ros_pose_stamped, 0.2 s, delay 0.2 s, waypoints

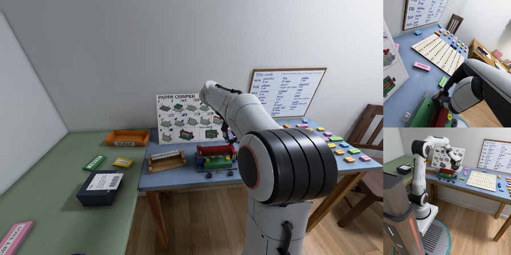R 602 -125 118, 0 1 -100, 2 -100 -1, 9, tips 22 45 176, 22 86 178, 9 64 89, -15 60 80, -31 60 72. Base. Camera 30 147 577, 84 -9 -54, -11 -99 0
pose: {position: {x: 0.6023, y: -0.1245, z: 0.1178}, orientation: {x: -1.000, y: -0.008, z: 0.001, w: 0.003}}
gripper: {position: 0.0085}
thumb: {thumb_x: 0.0215, thumb_y: 0.0448, thumb_z: 0.1761}
index: {index_x: 0.0222, index_y: 0.0856, index_z: 0.1780}
middle: {middle_x: 0.0092, middle_y: 0.0635, middle_z: 0.0889}
ring: {ring_x: -0.0146, ring_y: 0.0601, ring_z: 0.0798}
little: {little_x: -0.0314, little_y: 0.0597, little_z: 0.0724}
base: {forward: 0.0000, left: 0.0000, turn_left: 0.000}

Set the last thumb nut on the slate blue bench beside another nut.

pose: {position: {x: 0.6018, y: -0.1253, z: 0.1272}, orientation: {x: -0.999, y: -0.035, z: -0.003, w: 0.002}}
gripper: {position: 0.0000}
thumb: {thumb_x: 0.0224, thumb_y: 0.0561, thumb_z: 0.1730}
index: {index_x: 0.0239, index_y: 0.0728, index_z: 0.1740}
middle: {middle_x: 0.0092, middle_y: 0.0636, middle_z: 0.0887}
ring: {ring_x: -0.0150, ring_y: 0.0606, ring_z: 0.0797}
little: {little_x: -0.0304, little_y: 0.0587, little_z: 0.0731}
base: {forward: 0.0001, left: -0.0001, turn_left: 0.000}
